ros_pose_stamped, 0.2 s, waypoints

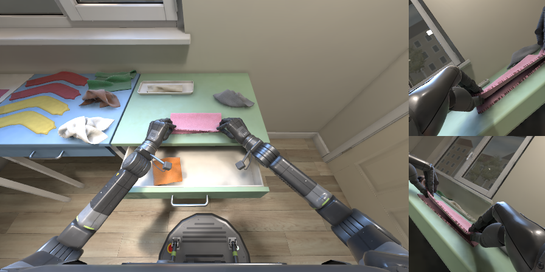R 528 -71 788, 60 51 -62, 48 39 78, 0, tips 13 38 126, 24 48 125, 3 50 127, -12 47 122, -28 49 109. L 532 143 788, 74 -27 -62, -58 21 -79, 0, tips 15 -39 125, 24 -50 126, 4 -52 126, -13 -47 121, -28 -49 109. Base. Head 0 48. Camera 128 0 1291, 58 0 -82, 0 -100 0
right_pose: {position: {x: 0.5280, y: -0.0714, z: 0.7880}, orientation: {x: 0.384, y: 0.814, z: 0.397, w: 0.180}}
right_gripper: {position: 0.0000}
right_thumb: {thumb_x: 0.0128, thumb_y: 0.0383, thumb_z: 0.1256}
right_index: {index_x: 0.0243, index_y: 0.0482, index_z: 0.1250}
right_middle: {middle_x: 0.0029, middle_y: 0.0498, middle_z: 0.1272}
right_ring: {ring_x: -0.0124, ring_y: 0.0472, ring_z: 0.1218}
right_little: {little_x: -0.0276, little_y: 0.0489, little_z: 0.1095}
left_pose: {position: {x: 0.5322, y: 0.1434, z: 0.7885}, orientation: {x: -0.515, y: 0.738, z: -0.358, w: 0.250}}
left_gripper: {position: 0.0000}
left_thumb: {thumb_x: 0.0151, thumb_y: -0.0391, thumb_z: 0.1254}
left_index: {index_x: 0.0238, index_y: -0.0504, index_z: 0.1257}
left_middle: {middle_x: 0.0044, middle_y: -0.0520, middle_z: 0.1265}
left_ring: {ring_x: -0.0127, ring_y: -0.0471, ring_z: 0.1214}
left_little: {little_x: -0.0277, little_y: -0.0489, little_z: 0.1090}
base: {forward: 0.0000, left: 0.0000, turn_left: 0.000}
head: {pan: 0.000, tilt: 0.837}

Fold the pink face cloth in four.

right_pose: {position: {x: 0.5294, y: -0.0722, z: 0.7881}, orientation: {x: 0.384, y: 0.814, z: 0.396, w: 0.180}}
right_thumb: {thumb_x: 0.0172, thumb_y: 0.0637, thumb_z: 0.1158}
right_index: {index_x: 0.0200, index_y: 0.0380, index_z: 0.1210}
right_middle: {middle_x: 0.0042, middle_y: 0.0415, middle_z: 0.1221}
right_ring: {ring_x: -0.0124, ring_y: 0.0476, ring_z: 0.1218}
right_little: {little_x: -0.0277, little_y: 0.0489, little_z: 0.1095}
left_pose: {position: {x: 0.5320, y: 0.1440, z: 0.7889}, orientation: {x: -0.515, y: 0.738, z: -0.358, w: 0.250}}
left_gripper: {position: 0.0003}
left_thumb: {thumb_x: 0.0174, thumb_y: -0.0642, thumb_z: 0.1151}
left_index: {index_x: 0.0197, index_y: -0.0362, index_z: 0.1199}
left_middle: {middle_x: 0.0048, middle_y: -0.0444, middle_z: 0.1227}
left_ring: {ring_x: -0.0127, ring_y: -0.0477, ring_z: 0.1216}
left_little: {little_x: -0.0270, little_y: -0.0486, little_z: 0.1088}
head: {pan: -0.002, tilt: 0.837}
